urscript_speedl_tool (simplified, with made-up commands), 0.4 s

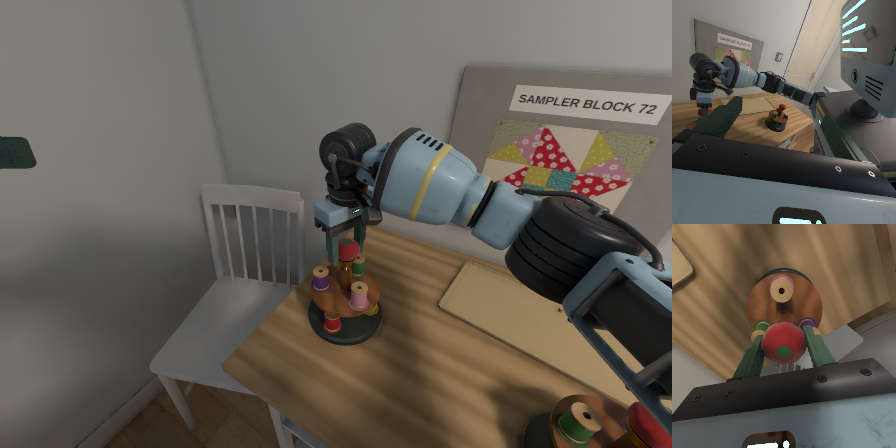R 20 360 440, 0 100 1, -79 1 -61, 52. L -217 61 133, 98 7 16, 17 -12 -98, 110. Base. Camera 1339, 0 55 83, 100 0 0

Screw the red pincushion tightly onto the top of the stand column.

right: speedl(in_tool([0.004, 0.003, 0.016, 0.02, 0.01, -0.02]), a=5)
right: rq_move(152)
left: speedl(in_tool([0.000, 0.000, 0.000, 0.00, 0.00, 0.00]), a=5)
left: rq_move(0)
set_base([0.000, 0.000, 0.000])
